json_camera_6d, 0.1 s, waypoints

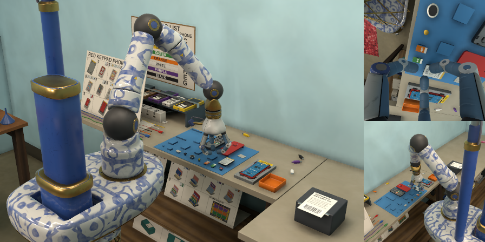R 124 123 1712, 4 93 36, 81 -25 54, 22, tips 0 -21 133, 16 9 132, -16 9 133. Base. Camera 838, 0 -92 -39
{"arm": {"position": [0.124, 0.123, 1.712], "rotation": [-0.589, -0.271, 0.761, 0.807, -0.246, 0.537], "gripper": 0.022, "thumb": [0.000, -0.021, 0.133], "index": [0.016, 0.009, 0.132], "middle": [-0.016, 0.009, 0.133]}, "base": [0.000, 0.000, 0.000]}

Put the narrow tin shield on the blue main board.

{"arm": {"position": [0.046, 0.101, 1.761], "rotation": [-0.169, -0.368, 0.914, 0.985, -0.083, 0.149], "gripper": 0.008, "thumb": [0.000, -0.016, 0.131], "index": [0.011, 0.006, 0.130], "middle": [-0.011, 0.006, 0.130]}, "base": [0.001, 0.000, -0.001]}
